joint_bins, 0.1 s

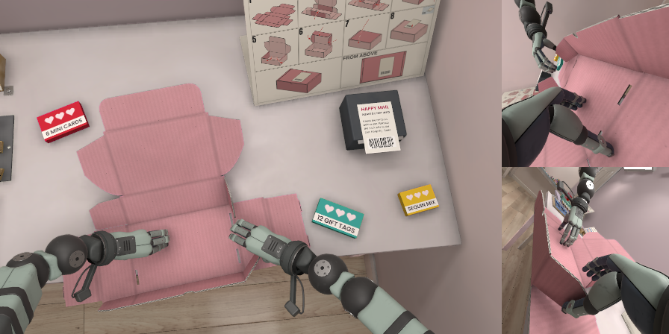R joints 105 48 43 100 -5 -9 -91, 540 -130 852, 20 31 -93, 51 78 37, 62, tips 13 1 104, 18 76 105, 3 76 105, -10 76 102. L joints 113 3 -2 81 -41 -16 -76, 553 95 812, 19 -1 -98, -5 100 -2, 81, tips 14 10 104, 16 -84 106, 2 -83 105, -10 -86 102. Torso joints 682. Base. Camera 453 -122 1785, 26 -2 -97, -6 -100 1

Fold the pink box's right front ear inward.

129 117 130 124 135 132 136 191 128 128 128 128 128 128 128 128 128 128 128 128 128 128 128 128 128 128 128 244 128 128 128 128 128 128 128 128 128 128 128 128 128 128 128 128
